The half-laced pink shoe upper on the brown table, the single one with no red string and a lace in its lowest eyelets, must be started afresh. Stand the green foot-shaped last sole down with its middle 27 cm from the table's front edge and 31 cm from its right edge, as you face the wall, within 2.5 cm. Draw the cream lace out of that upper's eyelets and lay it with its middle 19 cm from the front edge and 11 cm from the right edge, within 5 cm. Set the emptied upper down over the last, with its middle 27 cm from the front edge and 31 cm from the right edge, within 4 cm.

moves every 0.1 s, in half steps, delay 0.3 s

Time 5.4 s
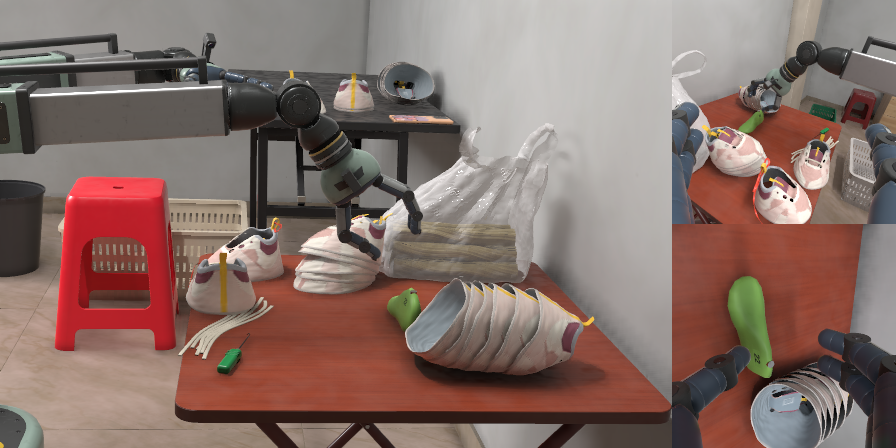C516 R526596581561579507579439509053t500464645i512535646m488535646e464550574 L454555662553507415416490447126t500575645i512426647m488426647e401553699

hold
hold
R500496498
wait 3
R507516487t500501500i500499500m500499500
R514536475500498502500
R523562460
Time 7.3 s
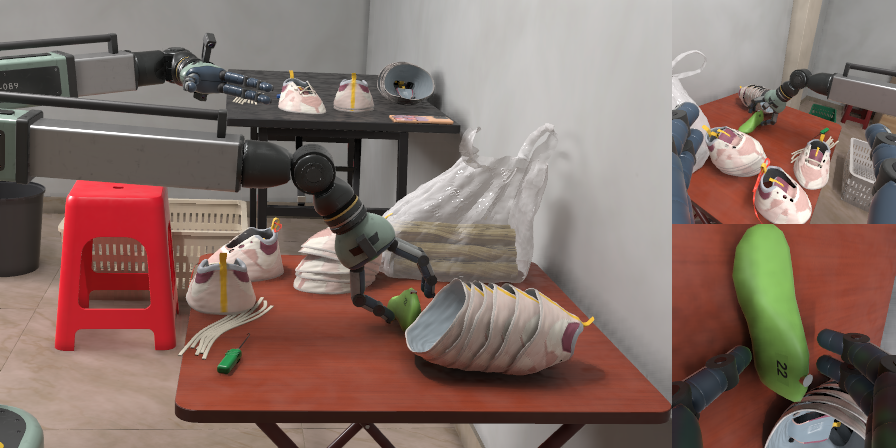C516 R532618573560580508579439510052t500465645i512534646m488534646e470568566 L454555662553507415416490447126t500575645i512426647m488426647e401553699

Rt500512500i500488500m500488500
Rt500502500i500499500m500499500
Rt500503499i500498499m500498499
Rt500504499i500497499m500498499
Rt500506499i500495499m500495499
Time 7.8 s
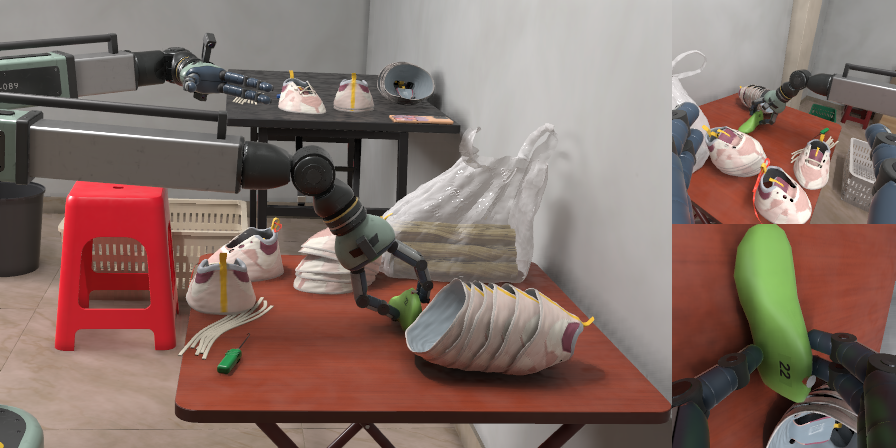C516 R532618573560580508579439510032t500475646i512525647m488524647e470568566 L454555662553507415416490447126t500575645i512426647m488426647e401553699

hold
Ri500496499
Rt500504499m500497500
Ri500496500
hold
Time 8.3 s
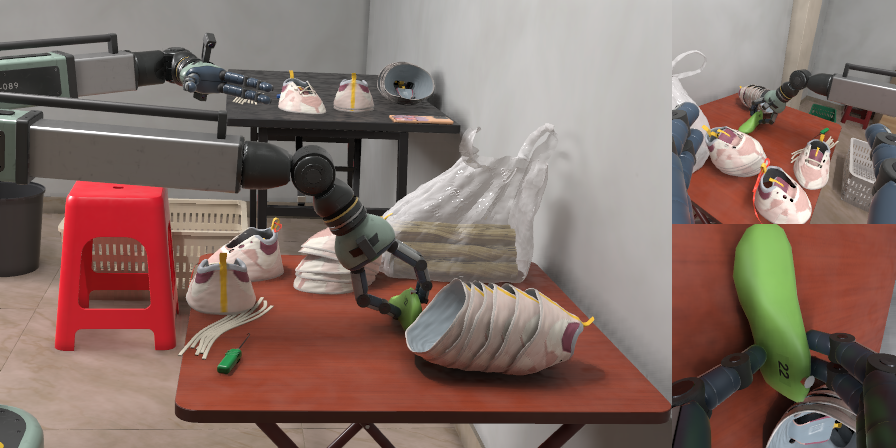C516 R532618573560580508579440510028t500477645i512523646m488522646e470568566 L454555662553507415416490447126t500575645i512426647m488426647e401553699

Ri500495499m500497499
R494500500504502504500
R484500501513508511500
R474502502519514517500
R468502503526518520500t500504499m500497499
R464502501528518522500m500497500
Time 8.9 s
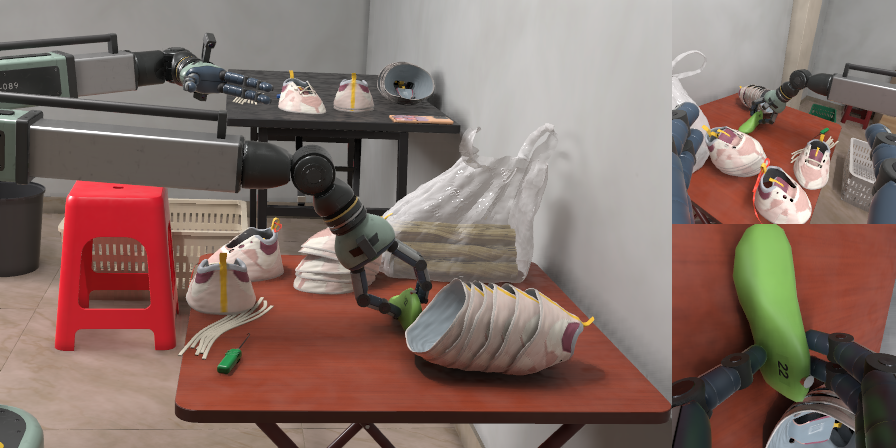C516 R531618573559580509580440509027t500478645i512522646m488522646e470568565 L454555662553507415416490447126t500575645i512426647m488426647e401553699

R462502501530520524500m500496500
R462504499530520524500i500496500
R462504501530520524500
R462504501530520524500
R462506501530520526500i500496499m500496499
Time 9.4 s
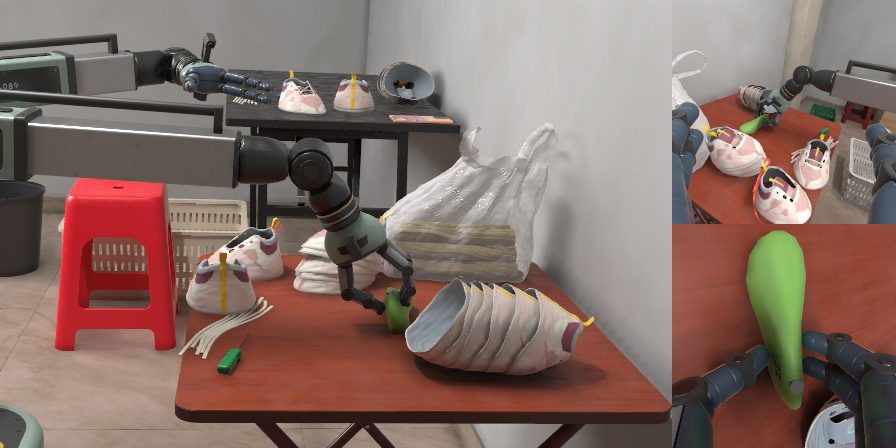C516 R524618574549586518587453488023t500481644i512521646m488520646e469565561 L454555662553507415416490447126t500575645i512426647m488426647e401553699

R464506501528518524500
R466506499526516522500
R472506500521512516500
R482506499513508511500
hold
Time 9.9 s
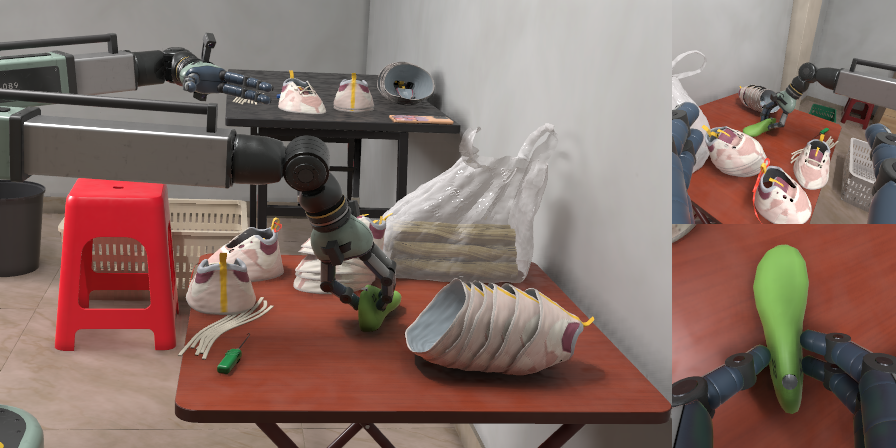C516 R516619574538588530590472467023t500481644i512520646m488520646e468564555 L454555662553507415416490447126t500575645i512426647m488426647e401553699

Ri500498500
hold
hold
Rt500501500i500499500m500498500
Rt500499500i500499500m500499500
Rt500498500i500502500m500502500
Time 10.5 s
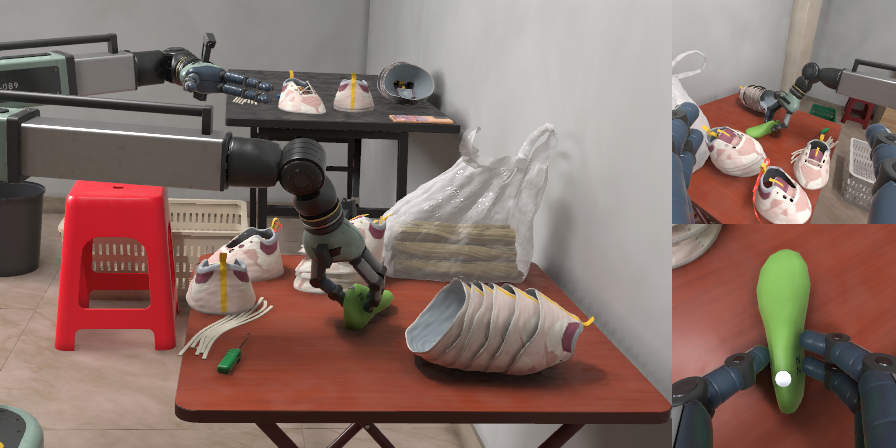C516 R513619574534587535590480461024t500480645i512520646m488521646e467565553 L454555662553507415416490447126t500575645i512426647m488426647e401553699

Rt500496500i500504500m500504500
Rt500488500i500511500m500511500
Rt500486501i500515500m500515500
Ri500513500m500510500
Ri500506500m500504500
Ri500501500
Ri500499500
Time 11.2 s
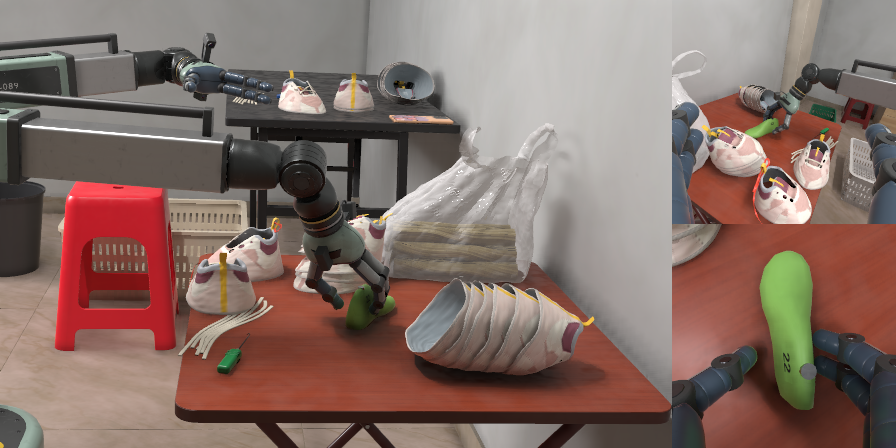C516 R513620574534587535590480461051t500466645i512535646m488535646e467565553 L454555662553507415416490447126t500575645i512426647m488426647e401553699

R500484498
R496456496
R493422493
R489390489
R481374489500504500500
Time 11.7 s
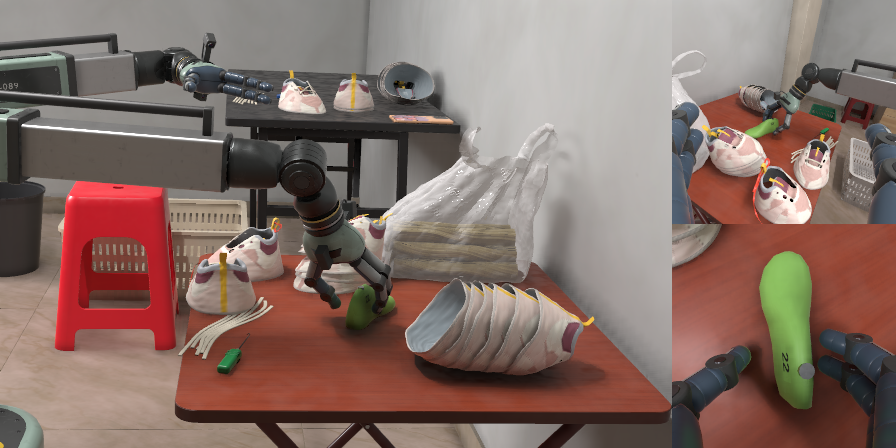C516 R513617574534587535590480461054t500464646i512536646m488535646e467563553 L454555662553507415416490447126t500575645i512426647m488426647e401553699

R467368495500510502500
R446388508502518504500t500512500i500488500m500488500
R426418522502530504500
R410454533504538506500t500512500i500488500m500488500
R405480540504544506500i500495500m500495500
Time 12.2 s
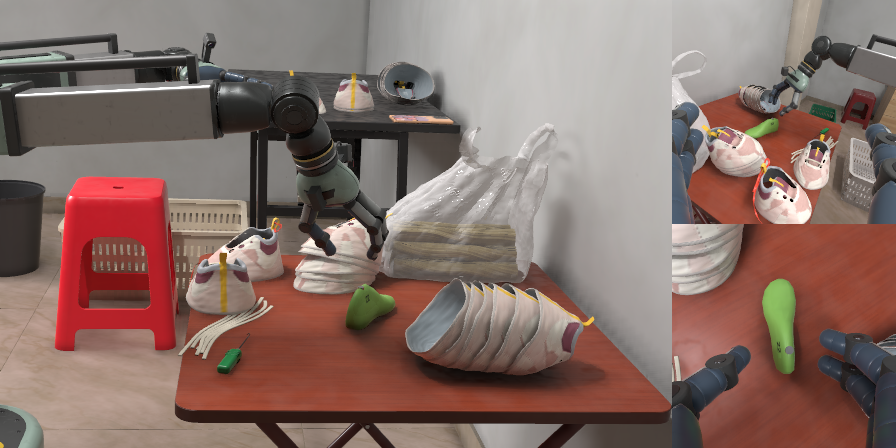C516 R508593573535588533588481457049t500467646i512533646m488533646e462543553 L454555662553507415416490447126t500575645i512426647m488426647e401553699

R405498544504546506500t500504500i500495500m500495500
R405506544504546506500t500502499i500499500m500499500
R407508544504546506500t500505498i500496499m500497499
R407506544504546506500t500502500i500499500m500499500
R407506546504546506500t500504499i500497499m500497499
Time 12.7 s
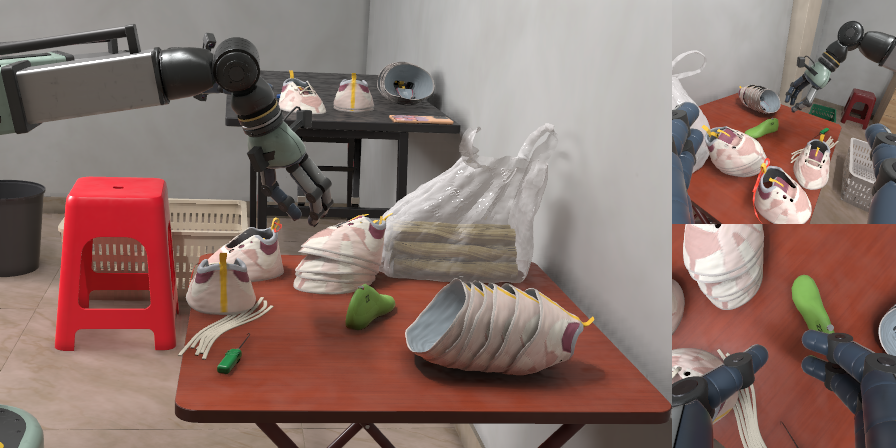C516 R489588581541588524571486431025t500479645i512521646m488521646e439539564 L454555662553507415416490447126t500575645i512426647m488426647e401553699

R407506546502546506500t500503499
R407508546503546508500t500498501i500499501m500500501
R405508544505546508500i500500501
R411508541504544506500
R421506536504538506500
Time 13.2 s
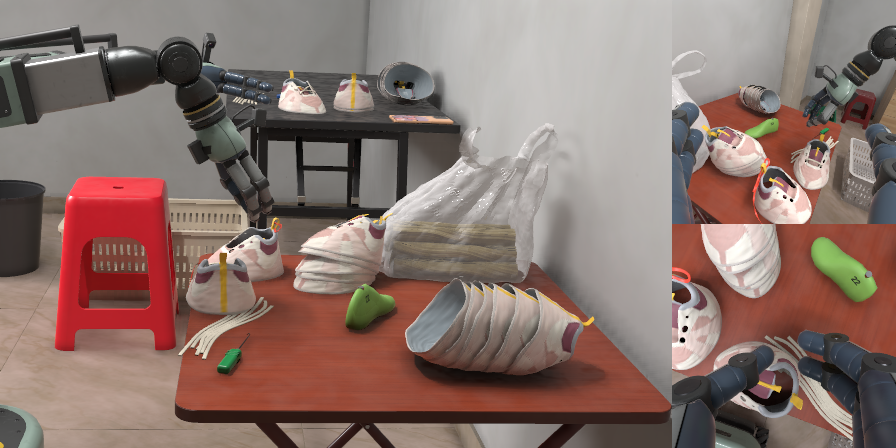C516 R469590590544589512545490411018t500483644i512519646m488518646e418540577 L454555662553507415416490447126t500575645i512426647m488426647e401553699

R440504529502528504500t500499500
hold
R487500507500506502500
hold
hold
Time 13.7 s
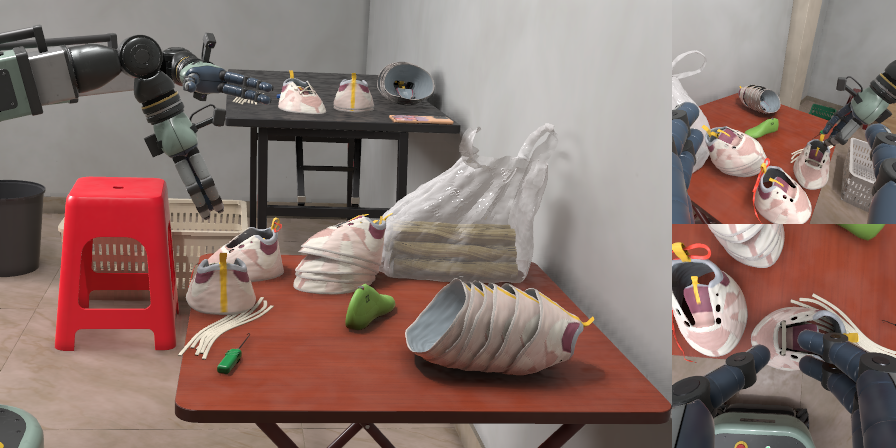C516 R453591597543590503521493402022t500480646i512519647m488520647e405541586 L454555662553507415416490447126t500575645i512426647m488426647e401553699

hold
hold
R508520497t500501500m500499500
R514542497500498500500t500505499i500496499m500495499
R522566496500496500500t500503500i500497500m500497500
R526574496t500506498i500495499m500495498
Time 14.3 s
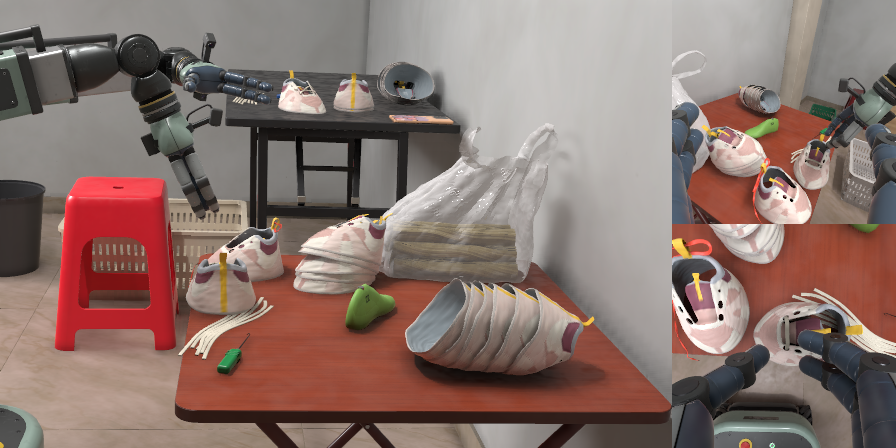C516 R453592597542591503521493402022t500480646i512519647m488519647e405542586 L454555662553507415416490447126t500575645i512426647m488426647e401553699

R522570496t500499500i500501500m500499500
R518560497500498500500t500499500i500500501
R512548499t500498501i500501501m500501501
R510542499
R506528502
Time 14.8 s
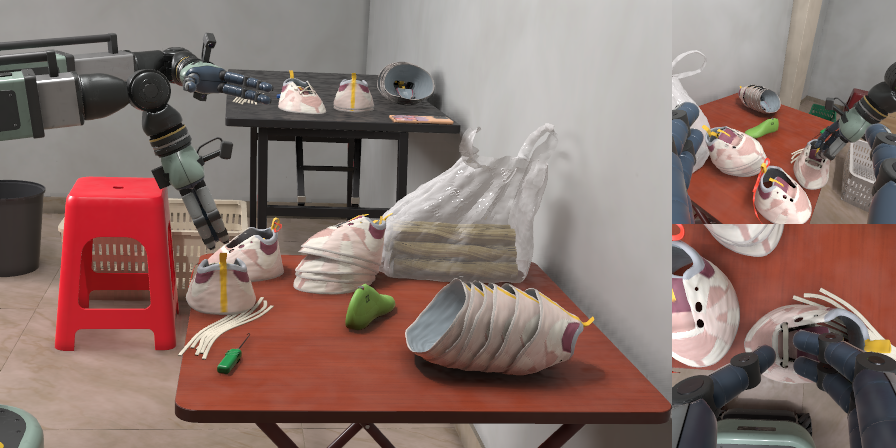C516 R458606596542591503522493403015t500484645i512516646m488515646e409553585 L454555662553507415416490447126t500575645i512426647m488426647e401553699

R502514500
hold
Rt500505500i500494500m500495500
hold
Rt500505500i500494500m500495500
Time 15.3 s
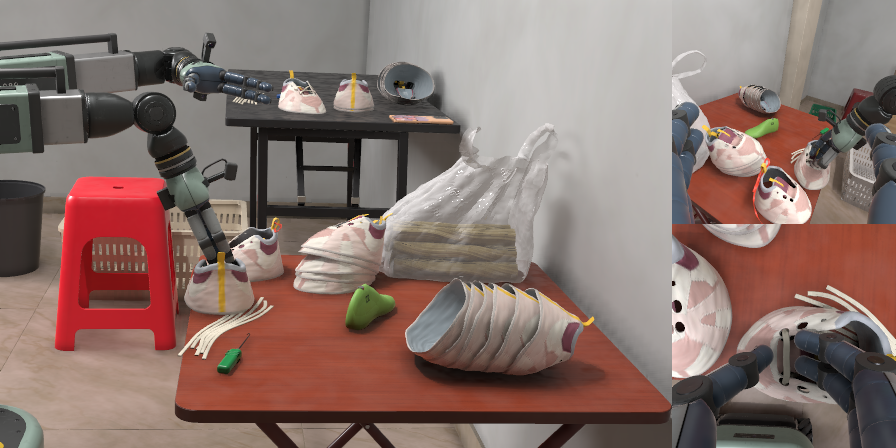C516 R459612597542591504523493403016t500483645i512516647m488516647e410557585 L454555662553507415416490447126t500575645i512426647m488426647e401553699

Rt500505500i500494500m500494500
Rt500505500i500494500m500495500
Rt500505500i500494500m500494500
Rt500505500i500494499m500494499
Rt500505500i500494499m500494499
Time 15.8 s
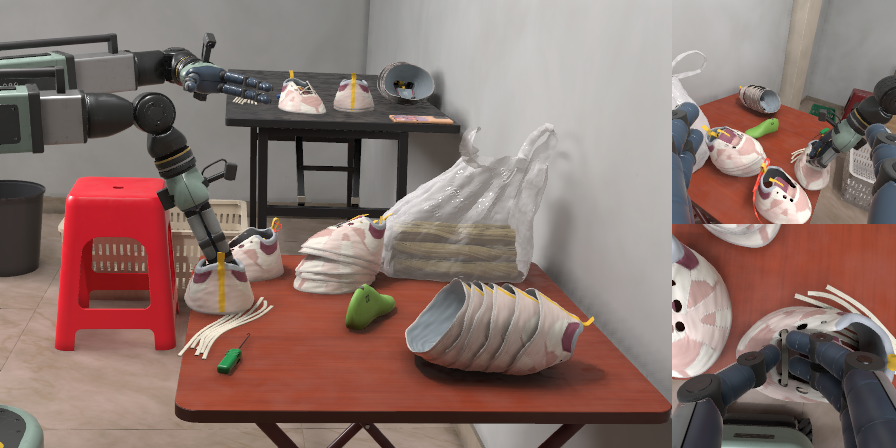C516 R459612597542591504523493403001t500490645i512508647m488508647e410557585 L454555662553507415416490447126t500575645i512426647m488426647e401553699

Rt500505500m500494500
Rt500504498m500497499
Rt500513493i500490495m500490495
Rt500520489i500483492m500484492
Rt500521487i500482490m500483491
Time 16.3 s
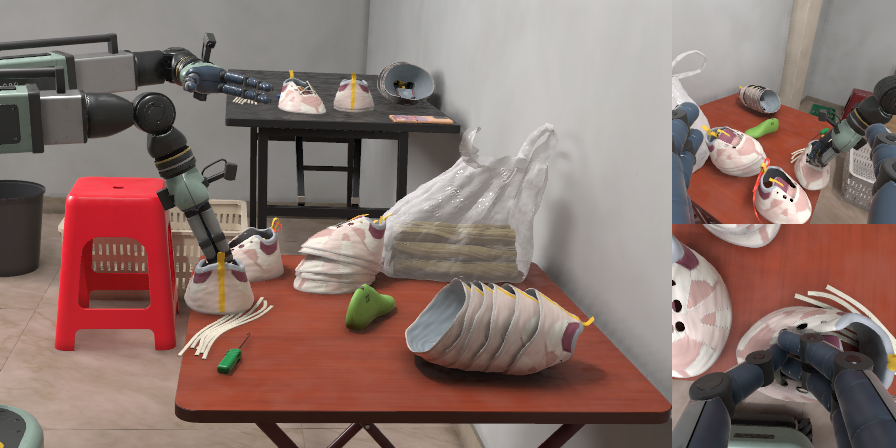C516 R459612597542591504523493403000t500495646i512503647m488503648e410557585 L454555662553507415416490447126t500575645i512426647m488426647e401553699

Rt500519489m500487493
Rt500517490
Rt500517490i500483491
R502492500
R504474500
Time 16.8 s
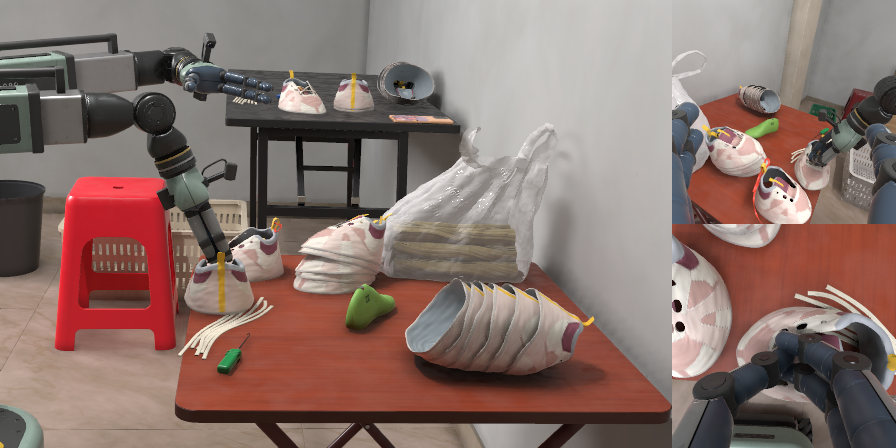C516 R459612597542591504523493403000t500500644i512501646m488497644e410557585 L454555662553507415416490447126t500575645i512426647m488426647e401553699

R508452499
R512432499
R512422497
R514416497
R514416497
R514416499t500495502i500503500m500507502
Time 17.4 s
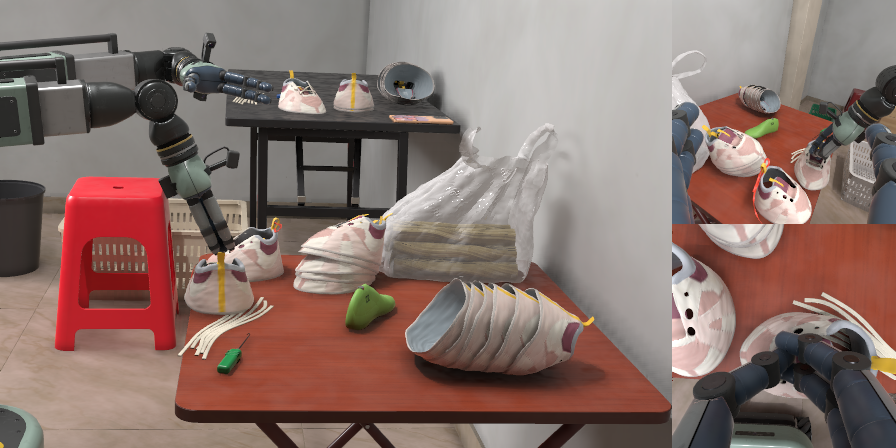C516 R461604597542591504523493403000t500500644i512501646m488497644e412550586 L454555662553507415416490447126t500575645i512426647m488426647e401553699

R514418499t500494502m500508503
R512426499i500503500
R510440497t500496501m500506502
R506464498t500496501i500499500
hold
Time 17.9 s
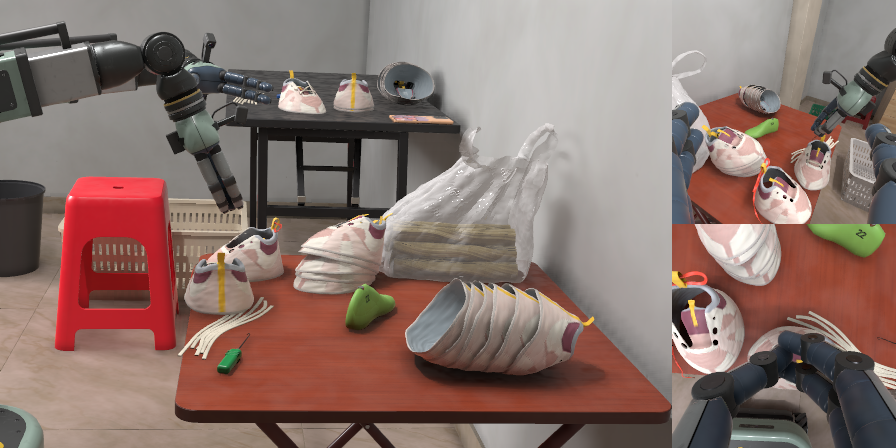C516 R463586596542591504523493403000t500498644i512505647m488499645e415536586 L454555662553507415416490447126t500575645i512426647m488426647e401553699

Rt500497501
R500498500t500496500i500499499m500506502
Rm500507502
Ri500499499
hold
R496516500t500494501i500501500m500509503
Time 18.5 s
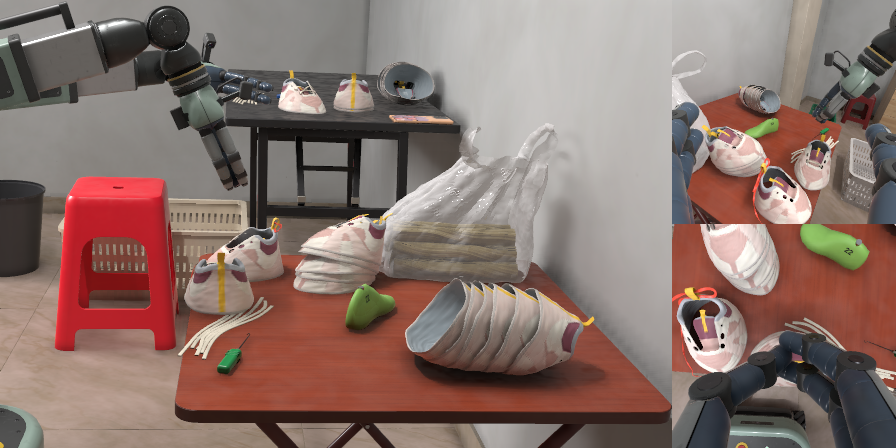C516 R464580596542591504523493403000t500497643i512504646m488499644e416532586 L454555662553507415416490447126t500575645i512426647m488426647e401553699

R490540501t500488502i500507501m500516504
R480574504500502500500t500482502i500513501m500521504
R474600504t500483502i500512501m500520503
R474608504t500491501m500510501
R476600504502502500500t500498501m500503500
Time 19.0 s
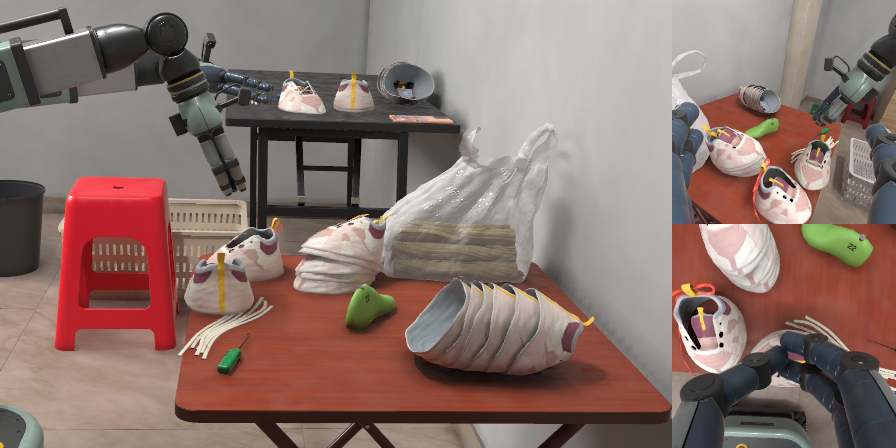C516 R463586596542591504523493403006t500487644i512509646m488511647e415537586 L454555662553507415416490447126t500575645i512426647m488426647e401553699

R484582503t500501501i500501500
R490564503m500499500
R496552500t500502500m500498500
R500546500t500502500
R500532500
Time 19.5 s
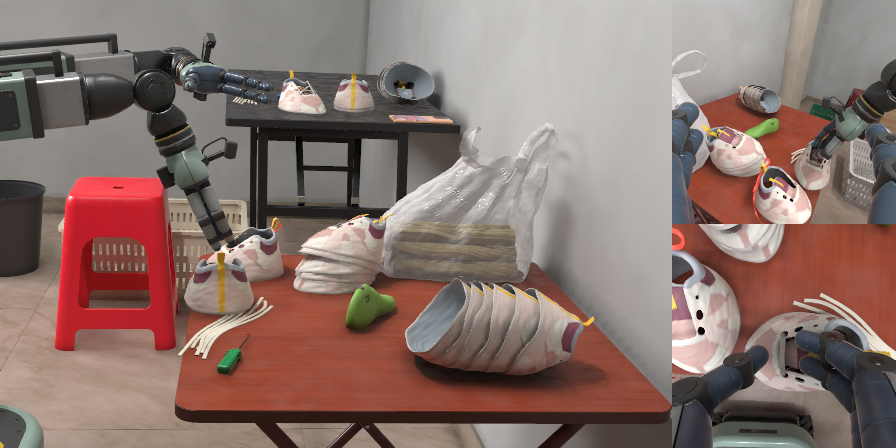C516 R459606597542591504521494402021t500480645i512517647m488520647e410553586 L454555662553507415416490447126t500575645i512426647m488426647e401553699

R500518500m500499499
Rt500501500i500499500m500499499
Rm500498499
Rm500498500
Rm500498500
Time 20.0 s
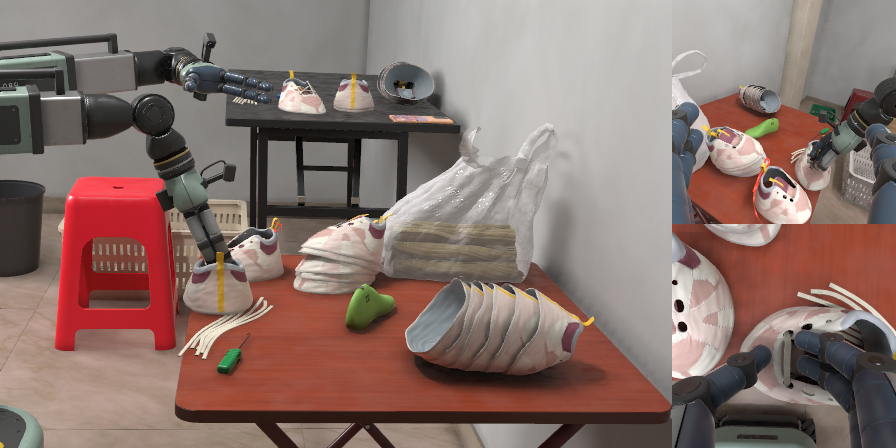C516 R459613597542591504521494402018t500482645i512517647m488517647e410558586 L454555662553507415416490447126t500575645i512426647m488426647e401553699

R500500498
R500502496
Rt500504500i500495500m500495500
R500502496
Rt500504500i500495500m500495500
Rt500504500i500494500m500495500
Rt500504500i500495500m500495500
